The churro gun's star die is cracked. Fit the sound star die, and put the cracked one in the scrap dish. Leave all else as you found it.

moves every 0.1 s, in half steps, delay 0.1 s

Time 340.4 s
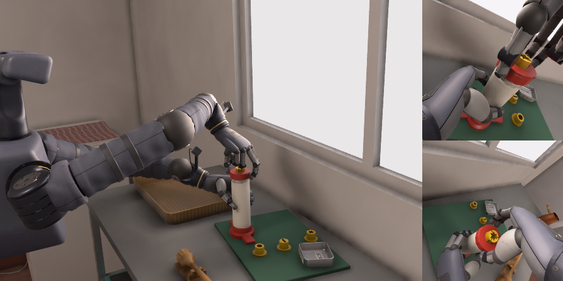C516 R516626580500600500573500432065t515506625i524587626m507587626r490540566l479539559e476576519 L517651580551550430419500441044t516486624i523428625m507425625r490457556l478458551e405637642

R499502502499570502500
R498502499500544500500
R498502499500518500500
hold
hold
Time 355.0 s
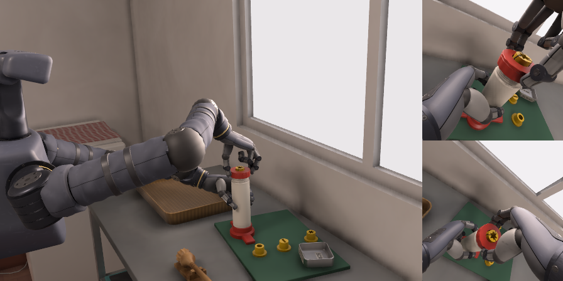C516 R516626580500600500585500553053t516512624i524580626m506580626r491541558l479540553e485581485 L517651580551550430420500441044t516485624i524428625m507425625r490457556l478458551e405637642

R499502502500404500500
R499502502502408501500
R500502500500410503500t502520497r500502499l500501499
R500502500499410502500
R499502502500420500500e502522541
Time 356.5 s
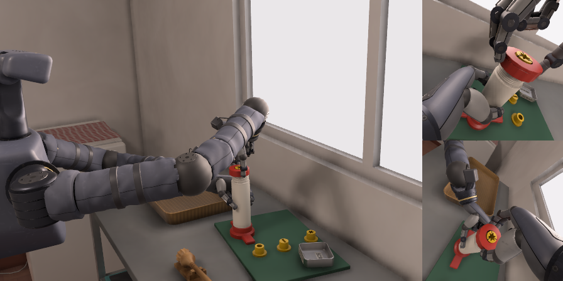C516 R516624581500600500471500596053t516511624i524579626m506579626r490543556l478542550e487594493 L517651580551550430419500441044t516485624i524428625m507425625r490457556l478458551e405637642

R504498501
R504492501
R502484501
R500468500
R504454493500502500500
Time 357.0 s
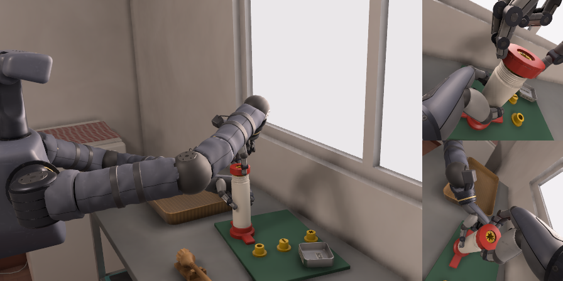C516 R516622581500600500471500596053t516511624i524579626m506579626r490543556l478542550e487593493 L517651580551550430419500441044t516485624i524428625m507425625r490457556l478458551e405637642

R513458463500514500500
R523474433500526500500e501486428
R528492414500532500500e500494411
R529506410500534500500e495506407
R526526417500534500500e490512407
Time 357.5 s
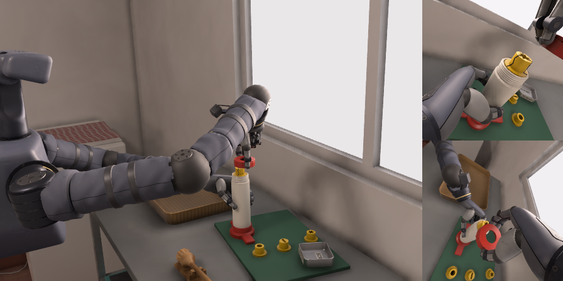C516 R520614568500600500488500599053t516511624i524579626m506579626r490543556l478542550e487589481 L517651580551550430419500441044t516485624i524428625m507425625r490457556l478458551e405637642

R522540427499534502500
R522556437499534502500
R520572446500534500500
R516582450500534500500
R515588452500534500500
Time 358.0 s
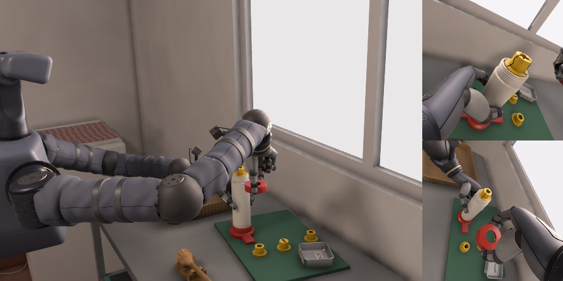C516 R527629547500600500524500597053t516511624i524579626m506579626r490543556l478542550e482596456 L517651580551550430419500441044t516485624i524428625m507425625r490457556l478458551e405637642

R515588455500534500500e480522452
R516590456500534500500
R516588456500536500500
R513590456500534500500
R511584462500530500500
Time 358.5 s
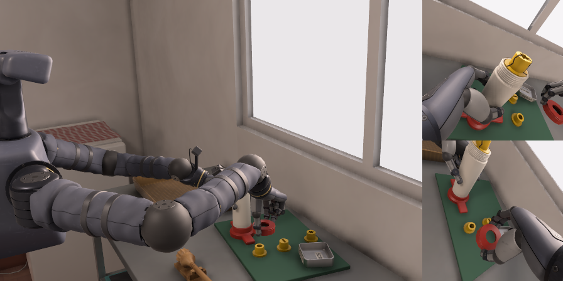C516 R530651536500600500552500586053t516511624i524579626m506579626r490543556l478542550e478602446 L517651580551550430419500441044t516485624i524428625m507425625r490457556l478458551e405637642

R510578469500524500500
R507566482498514499500
R504552493t500522497m501489497e502510504
R502534501
R502522501500500500500
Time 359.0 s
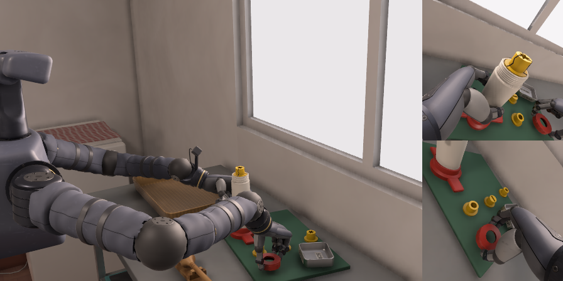C516 R532670528500600500566500575053t515511624i524579626m506579626r490543556l478542550e476607443 L517651580551550430419500441044t516485624i524428625m507425625r490457556l478458551e405637642

R500510500
R500502500
hold
hold
Rt500511499i499495499m500494498
R502498501t501500500i500499500m500499500
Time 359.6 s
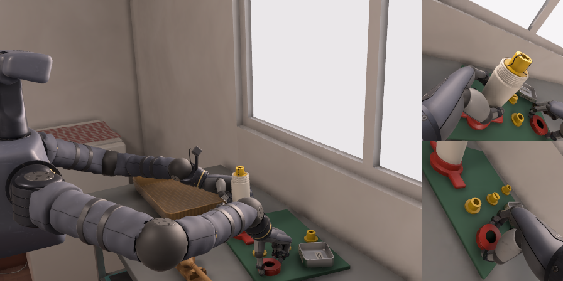C516 R532673529500600500566500575053t515511624i524579626m507579626r490543556l478542550e476608444 L517651580551550430419500441044t516485624i524428625m507425625r490457556l478458551e405637642

R502496501t500499500i500502500m500501500
R500490500t500498500i500503500m500503500
R500474500t500497500i500504500m500504500
R500454503t500494500i500507500m500508500r500499502l500499501
R498438512t500497500r500496504l501498505
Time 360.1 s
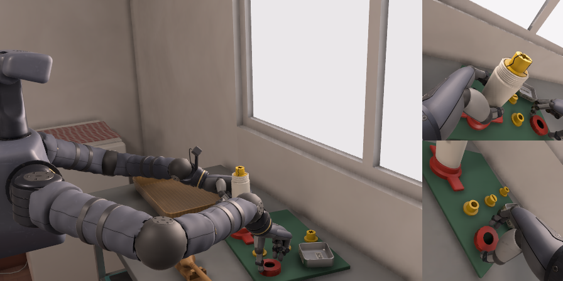C516 R532667529500600500566500575064t515506624i524585626m507584626r490543556l478542551e476606443 L517651580551550430419500441044t516485624i524428625m507425625r490457556l478458551e405637642

R495428522r500499505l500499504
R488424539r500499503l501498504
R482424555r500501504l500499504e518468531 Le500502500
R481424563500498500500l501499504e519462537
R481424563r500501503e519466542
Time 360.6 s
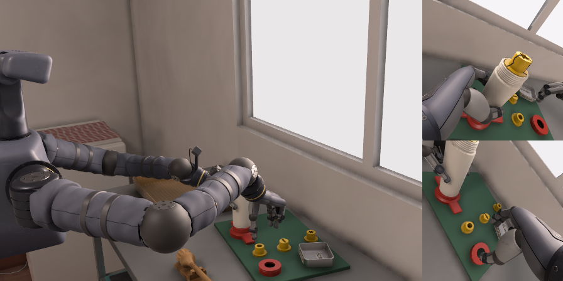C516 R529646540500600500566500576069t515505624i524588626m507589626r490541563l478539558e479599449 L517651580551550430419500441044t516485624i524428625m507425625r490457556l478458551e405637642

R481426563r500500502
R482426561l500500501
R483424564500498500500r500499501
R481428565r500499501
R477434570500498500500
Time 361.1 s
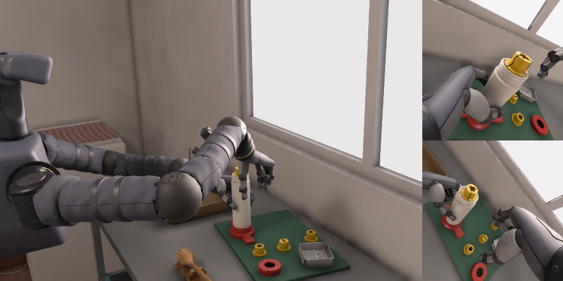C516 R523626557500600500565500576069t515505624i524588626m507589626r490541565l479539560e484590463 L517651580551550430419500441044t516485624i524428625m507425625r490457556l478458551e405637642

R476440574e508460565 Lt505454483m498522493
R477446580
R477456580500498500500
R479470568
R484480550
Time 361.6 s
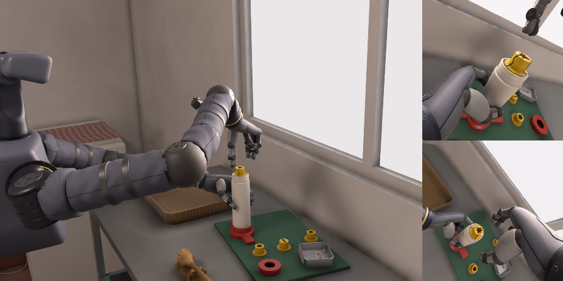C516 R517612577500600499564501577069t515505624i524588626m507589626r490540566l479539560e485582482 L517651580551550430419500441044t516485624i524428625m506425625r490457556l478458551e405637642

R494490526
hold
hold
hold
R503512500t500505500i499496500m500496500
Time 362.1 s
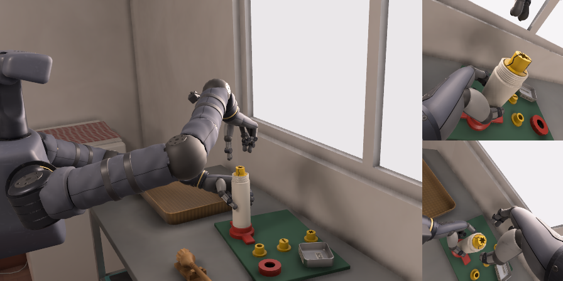C516 R516611581500600500564500577069t515505624i524588626m507589626r490540566l479539560e485581485 L517651580552550430419501441044t516485624i524428625m506425625r490457556l478458551e405637642

R504524498t500512500i499489500m500488500
R504530498t500512500i500489500m500488500
R504530498t500506500m500493500
R503528500t501505499m500498499
R502524501t500501500i500496500m500496500e501506496
